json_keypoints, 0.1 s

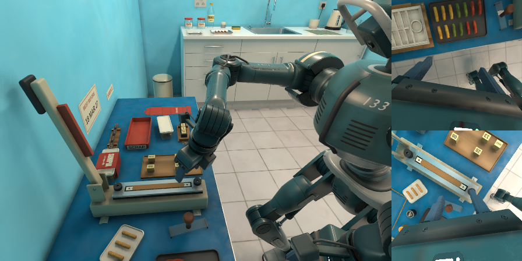R 525 -48 902, 20 -30 -93, -81 -58 1, 60. L 415 285 921, 29 -17 -94, -51 -86 0, 110. Camera 619 391 1333, -21 -81 -55, -97 24 2
{"right": {"points": [501.2, -12.2, 1014.5, 557.8, -24.8, 902.1, 492.7, -71.1, 902.9]}, "left": {"points": [380.5, 305.4, 1034.0, 381.9, 229.4, 920.6, 447.7, 341.5, 920.8]}}

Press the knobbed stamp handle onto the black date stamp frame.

{"right": {"points": [505.8, 32.8, 1006.6, 564.0, 26.3, 894.5, 503.0, -25.2, 894.3]}}
